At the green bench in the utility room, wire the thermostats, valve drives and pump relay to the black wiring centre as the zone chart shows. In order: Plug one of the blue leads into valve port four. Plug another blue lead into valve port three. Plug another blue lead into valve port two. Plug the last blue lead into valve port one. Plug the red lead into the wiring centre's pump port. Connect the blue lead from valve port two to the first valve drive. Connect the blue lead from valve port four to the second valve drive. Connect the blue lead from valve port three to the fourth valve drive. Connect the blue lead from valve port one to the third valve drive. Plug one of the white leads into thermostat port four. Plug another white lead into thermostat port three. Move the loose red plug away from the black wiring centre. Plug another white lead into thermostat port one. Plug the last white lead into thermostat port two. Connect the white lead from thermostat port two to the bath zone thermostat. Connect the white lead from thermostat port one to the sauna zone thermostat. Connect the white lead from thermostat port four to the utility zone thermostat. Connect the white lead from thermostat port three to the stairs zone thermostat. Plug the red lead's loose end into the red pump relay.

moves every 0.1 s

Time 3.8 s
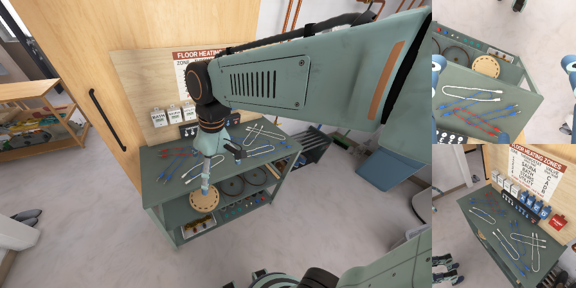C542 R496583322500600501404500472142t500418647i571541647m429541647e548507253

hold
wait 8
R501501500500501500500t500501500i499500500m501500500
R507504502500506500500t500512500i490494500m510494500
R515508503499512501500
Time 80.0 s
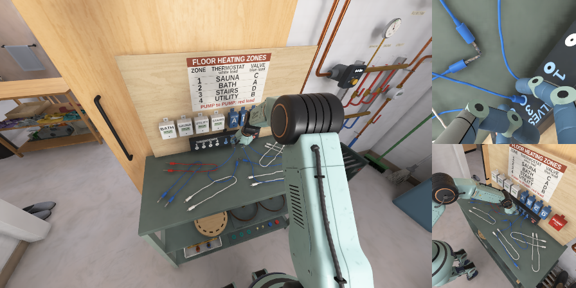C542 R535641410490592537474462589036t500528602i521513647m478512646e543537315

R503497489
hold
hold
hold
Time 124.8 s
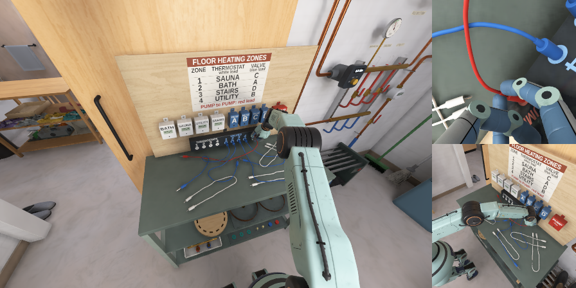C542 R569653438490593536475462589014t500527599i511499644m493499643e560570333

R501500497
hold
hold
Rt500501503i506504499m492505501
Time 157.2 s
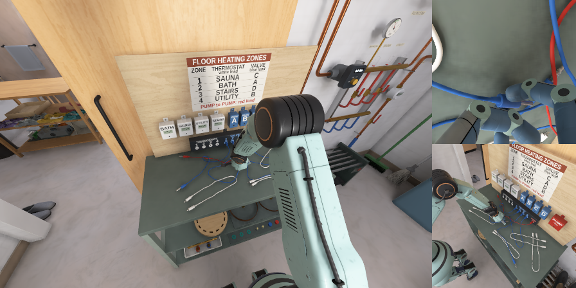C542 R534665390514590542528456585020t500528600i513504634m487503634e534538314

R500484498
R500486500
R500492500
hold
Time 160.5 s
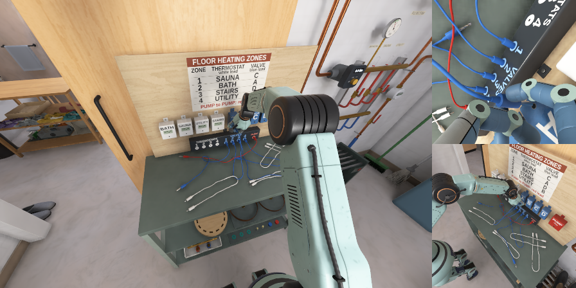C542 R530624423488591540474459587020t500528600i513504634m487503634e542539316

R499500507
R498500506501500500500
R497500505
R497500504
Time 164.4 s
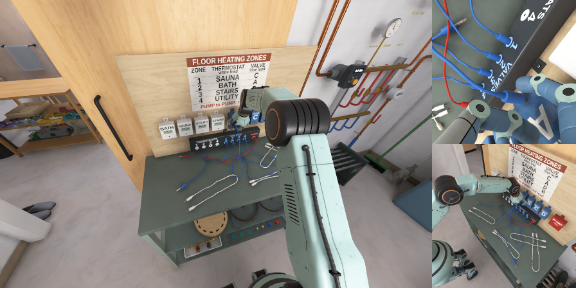C542 R530622425489592538474461588041t500528602i524511644m472514644e542541318

R502497494498501500500i498501502m506498502
R501499498m503499502
Ri499500501m502500502
Ri499500501
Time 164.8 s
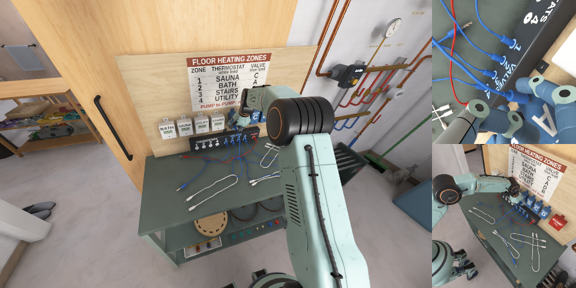C542 R531621424490593536475462589037t500528602i522512646m478512646e542540317

Ri493496501m508496501
Ri491495500m509495500
Ri490495499m510494499
Ri489494497m511494496
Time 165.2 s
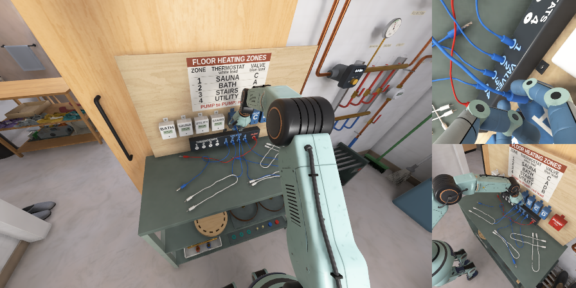C542 R531621424490593536475462589025t500528602i515508647m486508647e542540317

Ri489494496m512493496
Ri488494495m513493494
Rm514495493
Rm515496492
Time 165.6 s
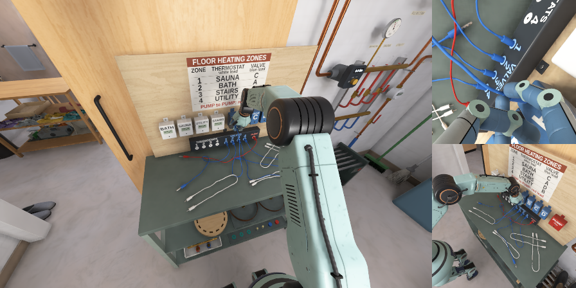C542 R531621424490593536475462589015t500528603i510503645m492502644e542540317

Rm516497491
Rm517498490
Rm518499490
hold
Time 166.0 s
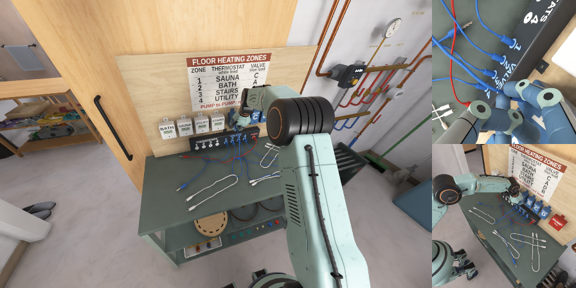C542 R531621424490593536475462589014t500528603i511502645m495502643e542540317

hold
R500501501
R501500502
R500499503
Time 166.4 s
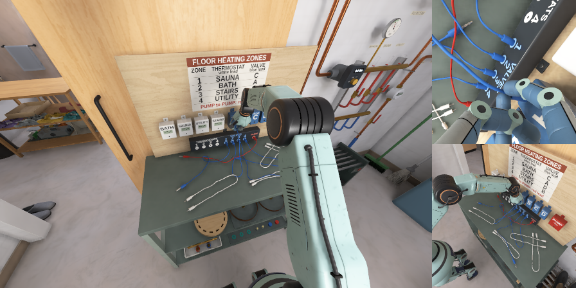C542 R531621424490593536475463589014t500528602i512501645m496501643e542541318

R499499505t500500498m505498497
R497499506t500500499m507498496
R496501506m510499495
R497502507t500500501m514502493
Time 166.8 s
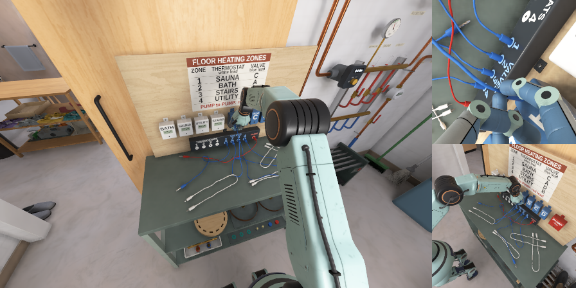C542 R530621426490593536475463589015t500529601i511497644m495496642e542542319

R498503508m517504492
R498503510t500500501m517504492
R499503511
R499502512
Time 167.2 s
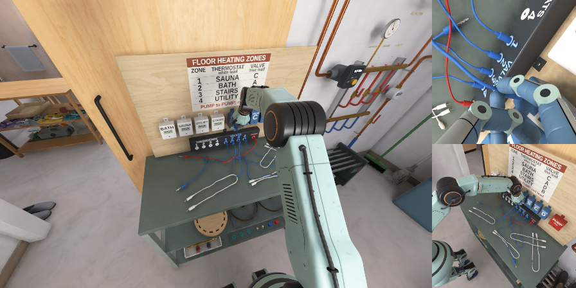C542 R530621427490593536475463589018t500528602i512492642m497493640e542544321

R498501513
R496500513
R495500510
R494500509
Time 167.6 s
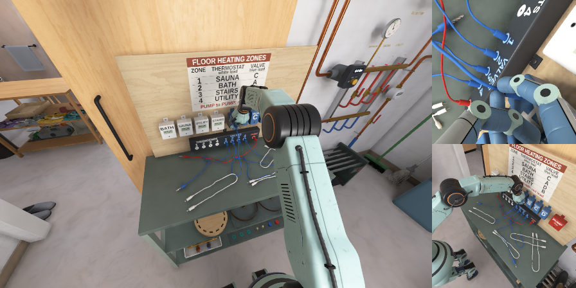C542 R530620430490593535475463589019t500529602i513492642m497492640e541547323

R493501510501500500500
R494503512
R495504512
R497504511
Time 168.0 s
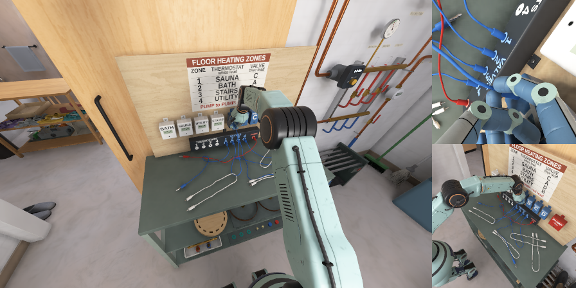C542 R529621432490593535474463589023t500528603i512488641m497488638e541549325

R498504511t500499498
R497503510i491512501m509507498
R496502510t500497499i493509501m509508498
Rt500499496
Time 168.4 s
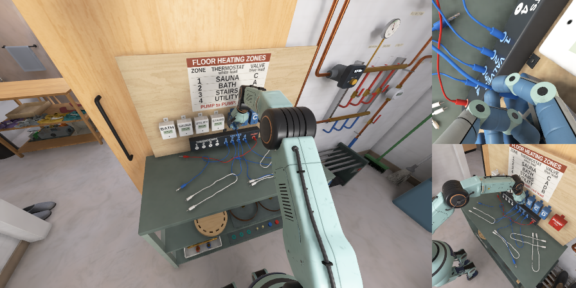C542 R529621432490593535474463589024t500526600i512486640m496486637e541550325

hold
Rt500502499
Rt500501502m506507500
R497502507t500501503
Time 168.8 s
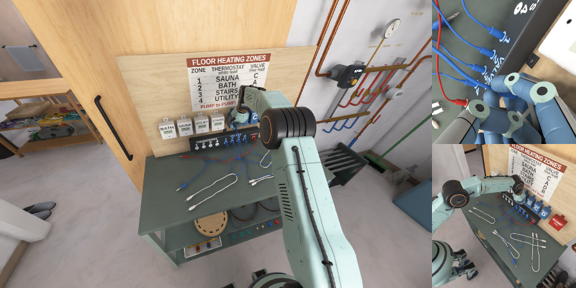C542 R529621432490593536474463589025t500527598i512485639m496485637e541550325

R498502503t500501504
R500502499t500500503
R501502495t500499499m507506499
R502502493
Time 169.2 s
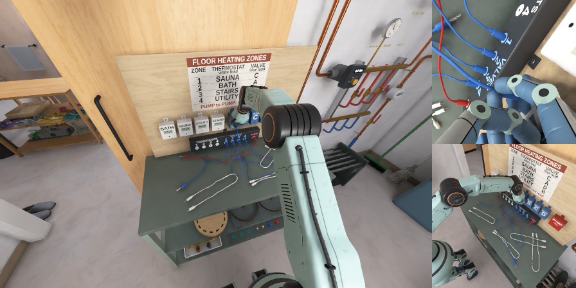C542 R530621430490593536474462589020t500527601i512490641m496490639e541546322

R502502492
R503502491
Rt500501501m508497495
R501501496i493500497m507498495
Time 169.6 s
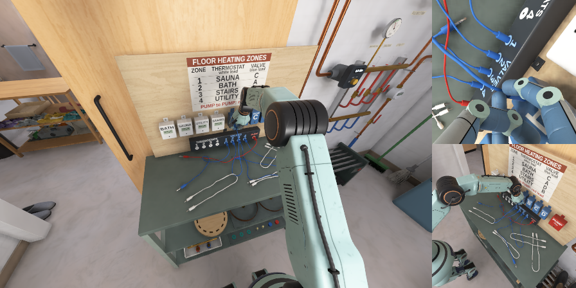C542 R530621427490593536475462589014t500527600i512500645m496495641e542543320

Rt500501502i492499497m507500497
Ri492499497m506501498
Rt500501502i507504499m491505505
Rm492504501
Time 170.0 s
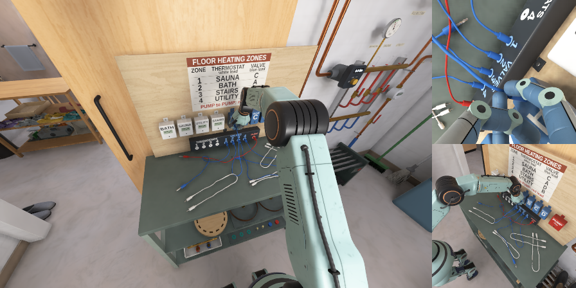C542 R530621426490593536475462589016t500528602i513502644m495497642e542543319

Rt500500498i508502499m492502500
Ri508504500m493504500
Rt500499498i506507502m491509503
Ri503507502m491511504
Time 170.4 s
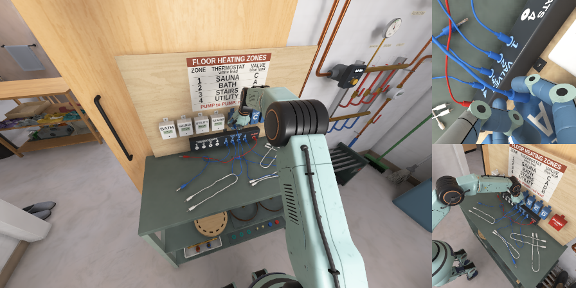C542 R530621426490593536475462589029t500528600i522508645m485504644e542543319

Rm492510503
Rt500500501i499503501m495506502
hold
Rt500501502m499502501
Rt500501502
hold
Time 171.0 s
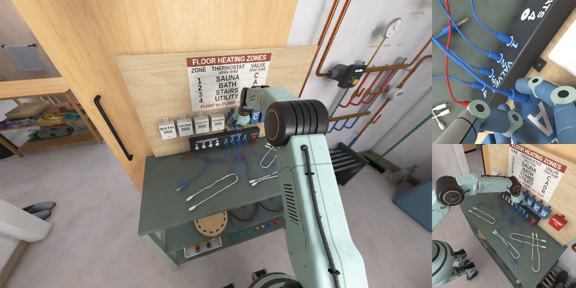C542 R530621426490593536475462589036t500529602i521512646m479512647e542543319

Rt500500501
R500499500
R501492499
R501485496
R503481488
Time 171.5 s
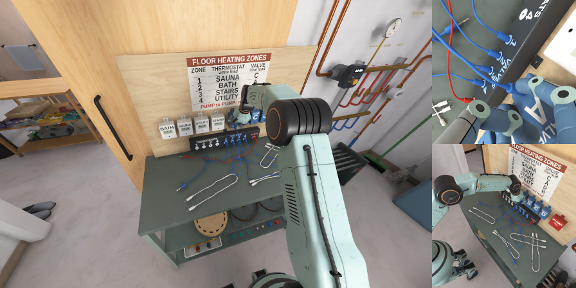C542 R531618426490593536475462589036t500528603i521512646m479512647e542541318

R506480480
R509482471
R510486466
R508490470
